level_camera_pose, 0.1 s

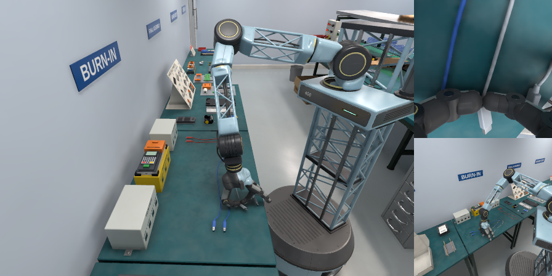R 126 751 643, 17 97 -15, 95 -13 27, 0, tips 0 -13 157, 30 110 168, 0 9 159, -30 110 168. Base. Camera 756, -1 55 84, 100 2 0
R531688411517597485595487527000t500500500i500500500m500500500r500500500 B500500500

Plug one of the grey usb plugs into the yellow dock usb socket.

R530688409515598489595488528001t500501500m500497499
